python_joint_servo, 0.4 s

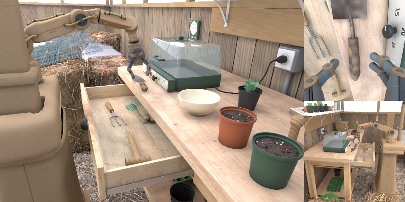R joints 83 62 43 -24 77 -7, 107 -468 222, -2 -19 -98, -11 -98 19, 52, tips 0 -34 122, 10 33 123, -10 33 123. Torso joints 466. Camera -866 -166 514, 86 -32 -39, -34 -94 2
arm.servo_j([1.446, 1.077, 0.743, -0.425, 1.337, -0.125])
arm.gripper.move(0.052)
arm.move_thumb(0.000, -0.034, 0.122)
arm.move_index(0.010, 0.033, 0.123)
arm.move_middle(-0.010, 0.033, 0.123)
torso.move(0.466)

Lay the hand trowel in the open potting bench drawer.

arm.servo_j([1.455, 1.198, 0.671, -0.404, 1.276, -0.102])
arm.gripper.move(0.035)
arm.move_thumb(0.000, -0.024, 0.122)
arm.move_index(0.010, 0.025, 0.123)
arm.move_middle(-0.010, 0.025, 0.123)
